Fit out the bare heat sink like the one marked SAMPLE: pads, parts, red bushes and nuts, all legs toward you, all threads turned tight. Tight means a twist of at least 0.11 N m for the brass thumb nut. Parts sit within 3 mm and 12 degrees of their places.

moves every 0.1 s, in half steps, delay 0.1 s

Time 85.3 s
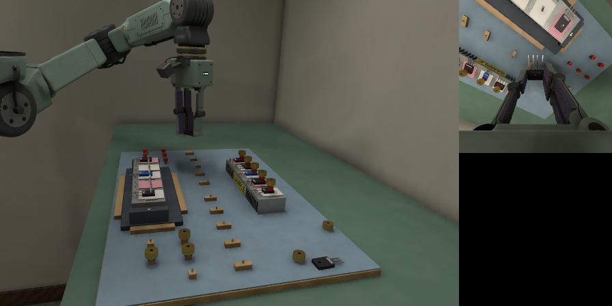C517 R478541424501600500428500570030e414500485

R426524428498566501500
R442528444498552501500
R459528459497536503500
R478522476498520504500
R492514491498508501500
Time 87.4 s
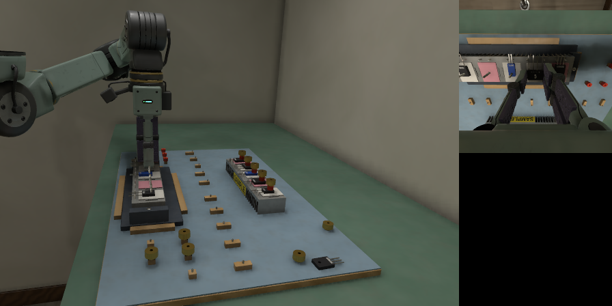C517 R460554407500600500474500597030e419508486

R500506500
hold
R500502500
hold
R500500500
hold
R500500500500500500510
R500500500500500500507
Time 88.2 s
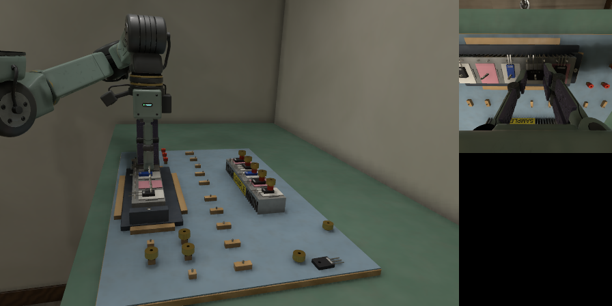C517 R460555407500600500474500597030e419509486

hold
hold
R500494500
R500480500
R508460494
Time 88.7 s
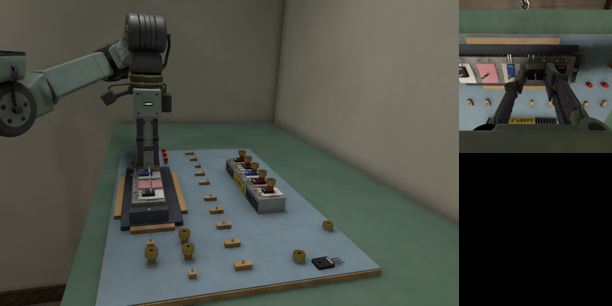C517 R460554407500600500474500597037e419509486

R520442484
R540440470500500500495
R559456455
R571476445500498500500
R577490440
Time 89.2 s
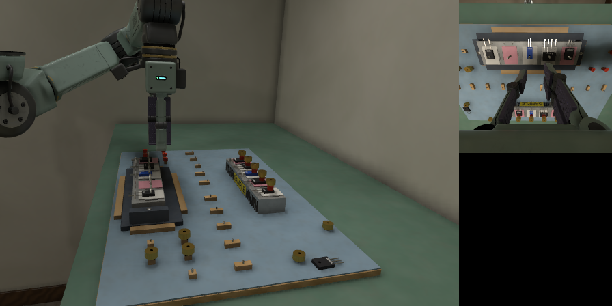C517 R470541400500600500474500597032e427501479

R580498437500498500500
R580502437
R580504437
R580506437500498497500
R580512437
